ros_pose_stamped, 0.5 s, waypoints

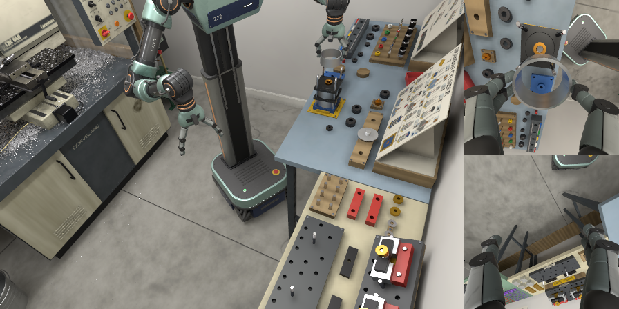R 438 -362 1097, 12 2 -99, 0 100 2, 126, tips 0 -75 146, 12 74 147, -12 74 147. L 325 325 1084, 0 0 -100, -81 -59 0, 80, tips 0 51 146, 12 -47 147, -12 -47 146. Base. Camera 1214 -556 1866, -63 24 -74, 50 85 -15
right_pose: {position: {x: 0.4379, y: -0.3617, z: 1.0972}, orientation: {x: -0.001, y: 0.998, z: 0.012, w: 0.058}}
right_gripper: {position: 0.1261}
right_thumb: {thumb_x: 0.0000, thumb_y: -0.0749, thumb_z: 0.1456}
right_index: {index_x: 0.0115, index_y: 0.0736, index_z: 0.1467}
right_middle: {middle_x: -0.0115, middle_y: 0.0736, middle_z: 0.1467}
left_pose: {position: {x: 0.3252, y: 0.3253, z: 1.0841}, orientation: {x: 0.890, y: -0.455, z: -0.001, w: 0.001}}
left_gripper: {position: 0.0804}
left_thumb: {thumb_x: 0.0000, thumb_y: 0.0506, thumb_z: 0.1456}
left_index: {index_x: 0.0115, index_y: -0.0469, index_z: 0.1466}
left_middle: {middle_x: -0.0115, middle_y: -0.0469, middle_z: 0.1465}
base: {forward: 0.0000, left: 0.0000, turn_left: 0.000}

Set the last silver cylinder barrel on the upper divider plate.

right_pose: {position: {x: 0.4374, y: -0.3612, z: 1.0975}, orientation: {x: -0.001, y: 0.998, z: 0.012, w: 0.058}}
left_pose: {position: {x: 0.3248, y: 0.3265, z: 1.0842}, orientation: {x: 0.890, y: -0.456, z: -0.001, w: 0.001}}
left_gripper: {position: 0.0655}
left_thumb: {thumb_x: 0.0000, thumb_y: 0.0332, thumb_z: 0.1446}
left_index: {index_x: 0.0115, index_y: -0.0346, index_z: 0.1456}
left_middle: {middle_x: -0.0115, middle_y: -0.0315, middle_z: 0.1455}
base: {forward: 0.0005, left: 0.0001, turn_left: -0.051}
